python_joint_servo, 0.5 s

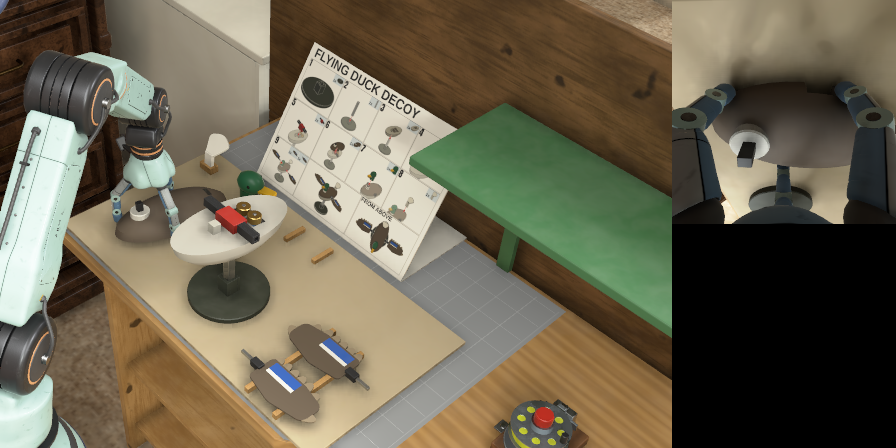R joints -33 23 101 -9 46 70, 400 267 31, 1 0 -100, 85 -52 1, 125, tips 0 -67 148, 61 34 149, -65 36 147. Torso joints 151. Base. Camera -365 -949 1268, 54 52 -66, 72 -69 6
arm.servo_j([-0.576, 0.397, 1.764, -0.152, 0.807, 1.220])
arm.gripper.move(0.125)
arm.move_thumb(0.000, -0.067, 0.148)
arm.move_index(0.061, 0.034, 0.149)
arm.move_middle(-0.065, 0.036, 0.147)
torso.move(0.151)
base.move(0.000, 0.000, 0.000)

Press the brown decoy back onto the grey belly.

arm.servo_j([-0.574, 0.410, 1.766, -0.152, 0.795, 1.220])
arm.gripper.move(0.127)
arm.move_thumb(0.000, -0.069, 0.148)
arm.move_index(0.063, 0.035, 0.149)
arm.move_middle(-0.067, 0.037, 0.147)
